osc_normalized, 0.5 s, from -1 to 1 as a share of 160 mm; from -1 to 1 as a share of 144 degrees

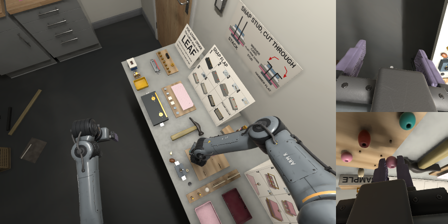R 345 -230 58, 36 -30 -88, 63 77 0, 20. L 420 260 264, 0 0 -100, 0 -100 0, 94. Base. Camera 215 -9 1043, 36 -6 -93, -17 -99 0

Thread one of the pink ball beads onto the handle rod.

[-0.251, 0.249, 0.506, -0.001, -0.002, 0.140, 1.00, 0.000, 0.000, 0.000, 0.000, 0.000, 0.000, -1.00, 0.000, 0.000, 0.000]
